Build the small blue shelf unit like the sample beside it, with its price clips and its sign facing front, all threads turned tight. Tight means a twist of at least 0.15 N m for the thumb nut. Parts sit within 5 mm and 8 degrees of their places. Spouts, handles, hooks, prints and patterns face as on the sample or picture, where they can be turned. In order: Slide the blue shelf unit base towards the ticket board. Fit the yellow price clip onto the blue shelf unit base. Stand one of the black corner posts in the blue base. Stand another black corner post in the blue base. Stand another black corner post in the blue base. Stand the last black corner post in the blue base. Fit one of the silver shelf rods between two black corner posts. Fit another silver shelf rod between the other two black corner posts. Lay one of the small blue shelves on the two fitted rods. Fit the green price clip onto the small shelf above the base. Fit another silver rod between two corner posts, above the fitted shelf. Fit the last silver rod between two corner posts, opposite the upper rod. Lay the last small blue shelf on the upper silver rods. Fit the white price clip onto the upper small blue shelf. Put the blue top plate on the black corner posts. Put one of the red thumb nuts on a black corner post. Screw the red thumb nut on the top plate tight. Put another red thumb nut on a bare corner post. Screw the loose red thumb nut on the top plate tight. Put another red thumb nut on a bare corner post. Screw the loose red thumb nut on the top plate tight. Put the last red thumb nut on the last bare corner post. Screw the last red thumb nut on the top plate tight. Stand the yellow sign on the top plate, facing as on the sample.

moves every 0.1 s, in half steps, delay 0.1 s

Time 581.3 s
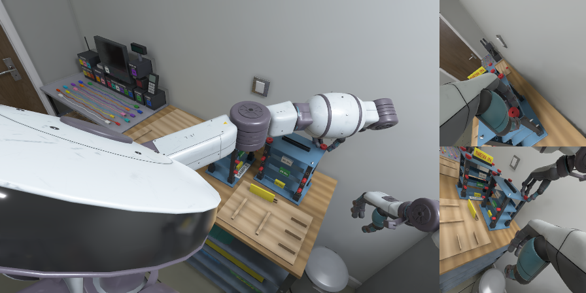C542 R635674356500600500497500600031t522532653i533584654m509583654e623595220 L621656432500600500574500432023t522466653i534423655m509421655e530602388

L500500502498564500500t501482496i498507498m499510497
L498500501498582500500t502476493i498511497m499512496e414486593
L498500500498592500500
L498500500498598500500i499511497m500512496
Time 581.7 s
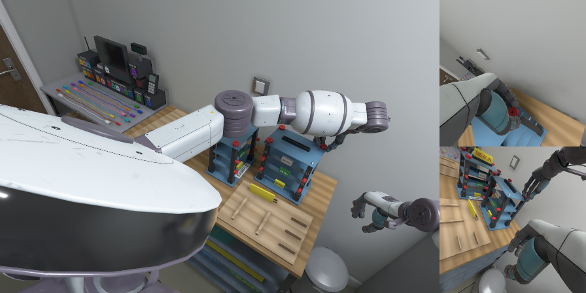C542 R635674356500600500497500600031t522532653i533584654m509583654e623595220 L621656432500600500538500407019t522463653i533423655m509423654e517601404

L498500500496600499500i499511496m500512495
L498500500496600499500
L498500500497600497500
L500500500497600497500e417516548
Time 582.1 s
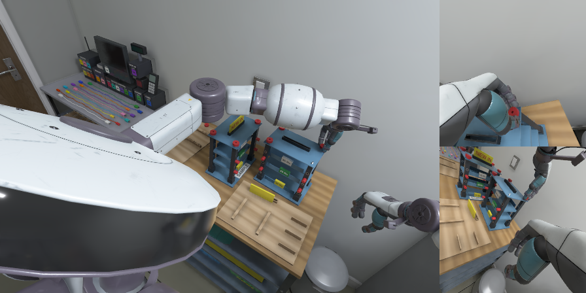C542 R635674356500600500497500600031t522532653i533584654m509583654e623595220 L621655432499600500467500406018t522463653i534424654m509423654e497601419

L500500502497594497500
L500500502497586497500
L500500502496580499500
L500500502496576499500e484522508
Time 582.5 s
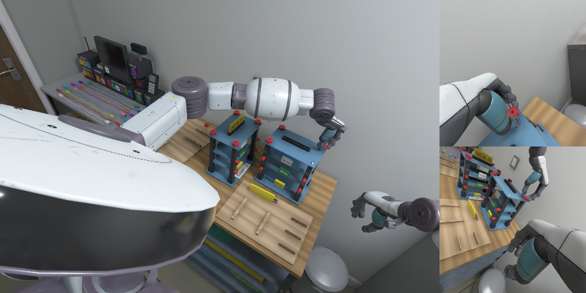C542 R635674356500600500497500600031t522532653i533584654m509583654e623594220 L621655432500600500414500449018t522463653i534425654m509423654e483605427

L502500500496574499500
L501500502497572497500
L501500502496572499500
L502500500498564500500
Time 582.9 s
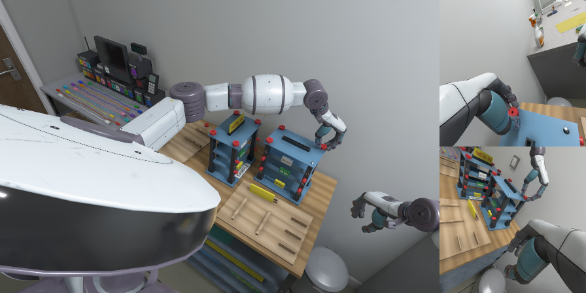C542 R635674356500600500497500600031t522532653i533584654m509583654e623595220 L621655433500600500400500501018t522463653i534425654m509423654e482610427

L502500499498538500500
L500500498498514500500
Lt501477492i498509497
Lt500480494i498507498m499510496
